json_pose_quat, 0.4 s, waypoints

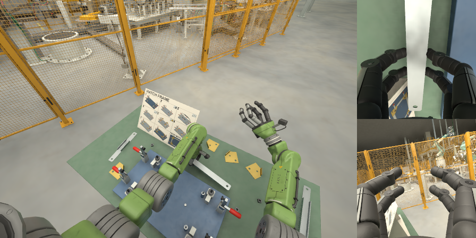R 644 -286 1249, 81 46 36, 55 -82 -18, 46, tips 19 -31 146, 18 31 146, -18 31 147, -18 -31 146. L 557 -50 908, 0 1 -100, -80 60 0, 26, tips 18 21 146, 18 -21 146, -18 -21 146, -18 21 146. Base. Camera 117 3 1677, 71 5 -70, 6 -100 0
{"right": {"position": [0.644, -0.286, 1.249], "rotation": [0.288, -0.557, -0.089, -0.774], "gripper": 0.046, "thumb": [0.019, -0.031, 0.146], "index": [0.018, 0.031, 0.146], "middle": [-0.018, 0.031, 0.147], "ring": [-0.018, -0.031, 0.146]}, "left": {"position": [0.557, -0.050, 0.908], "rotation": [0.002, -0.449, 0.894, 0.002], "gripper": 0.026, "thumb": [0.018, 0.021, 0.146], "index": [0.018, -0.021, 0.146], "middle": [-0.018, -0.021, 0.146], "ring": [-0.018, 0.021, 0.146]}, "base": [0.000, 0.000, 0.000]}

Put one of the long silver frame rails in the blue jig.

{"right": {"position": [0.638, -0.279, 1.246], "rotation": [0.296, -0.556, -0.104, -0.770]}, "left": {"position": [0.546, -0.041, 0.992], "rotation": [-0.149, -0.473, 0.855, -0.153], "gripper": 0.011, "thumb": [0.018, -0.002, 0.136], "index": [0.018, 0.012, 0.129], "middle": [-0.018, 0.012, 0.129], "ring": [-0.018, -0.012, 0.129]}}
